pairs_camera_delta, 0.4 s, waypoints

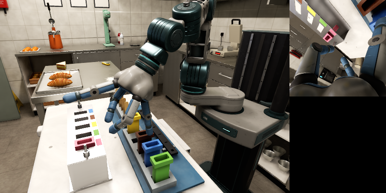R -87 67 453, -53 84 11, 39 36 -85, 35, tips 0 -27 157, 124 0 138, 0 27 157, -124 0 138. Base. Camera 1297, 0 -91 -41

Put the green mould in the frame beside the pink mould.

position x=+107 y=+37 z=-11 rotation rx=+0.6 ry=+0.0 rz=+1.0 grip=+1 thumb thumb_x=+0 thumb_y=+1 thumb_z=+0 index index_x=+0 index_y=+0 index_z=+0 middle middle_x=+0 middle_y=+0 middle_z=+0 ring ring_x=+0 ring_y=+0 ring_z=+0 | base forward=+0 left=+0 turn_left=+0.0
